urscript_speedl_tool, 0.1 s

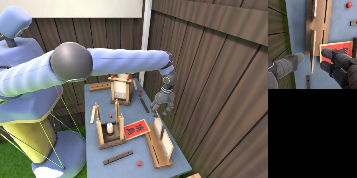R 198 617 583, -1 100 0, -98 -1 -20, 35, tips 0 -29 177, 15 28 179, -15 28 178. Base. Camera 1626, 3 60 80, 100 -5 0

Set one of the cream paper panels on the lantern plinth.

speedl(in_tool([-0.001, 0.014, 0.033, 0.00, 0.00, 0.00]), a=5)
rq_move(202)
set_thumb([0.000, 0.019, 0.011])
set_index([0.000, -0.027, 0.011])
set_middle([0.000, -0.036, 0.011])
set_base([0.000, 0.000, 0.00])
